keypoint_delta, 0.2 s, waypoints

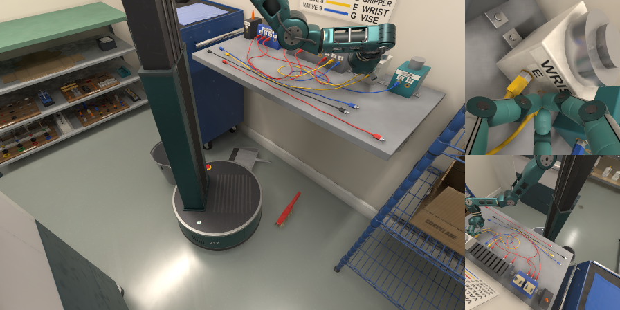R 521 454 871, 62 65 45, 77 -38 -51, 3, tips 0 -10 148, 7 4 152, -11 6 150. Base. Camera 1391, -2 72 69, 100 3 0

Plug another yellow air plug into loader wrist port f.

R499500498486506508511494492t500520486i512507504m529483475 B500500500
